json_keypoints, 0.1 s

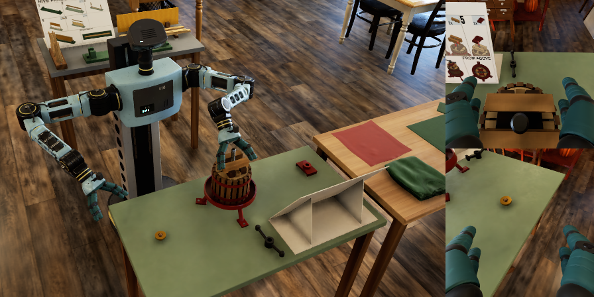R 481 -379 867, 69 32 -65, 43 -90 0, 112, tips 19 -70 129, 19 70 129, -19 70 129, -19 -70 129. L 652 71 1009, 74 -9 -67, -12 -99 0, 112, tips 19 69 130, 19 -69 130, -19 -70 129, -19 69 129. Base. Camera 1607 -719 2046, -63 47 -62, 57 82 5
{"right": {"points": [399.1, -417.6, 945.4, 453.4, -319.1, 867.4, 509.6, -438.2, 867.2], "thumb": [18.6, -70.0, 128.7], "index": [18.6, 69.7, 128.7], "middle": [-18.6, 70.0, 129.2], "ring": [-18.6, -69.9, 128.9]}, "left": {"points": [563.6, 82.1, 1089.6, 643.9, 6.1, 1008.9, 659.9, 136.8, 1009.2], "thumb": [18.6, 69.0, 129.7], "index": [18.6, -69.0, 129.6], "middle": [-18.6, -69.9, 129.4], "ring": [-18.6, 69.3, 128.9]}, "base": [0.0, 0.0, 0.000]}

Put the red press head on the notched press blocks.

{"right": {"points": [399.4, -417.8, 945.2, 453.6, -319.3, 867.1, 509.8, -438.4, 867.1], "index": [18.6, 68.9, 129.4], "middle": [-18.6, 69.7, 128.4], "ring": [-18.6, -70.3, 128.6]}, "left": {"points": [562.9, 82.5, 1110.7, 643.3, 6.5, 1030.0, 659.2, 137.2, 1030.2], "thumb": [18.6, 71.7, 127.8], "index": [18.6, -71.5, 127.9], "middle": [-18.6, -71.3, 128.4], "ring": [-18.6, 71.4, 128.2]}, "base": [0.1, 0.0, 0.000]}
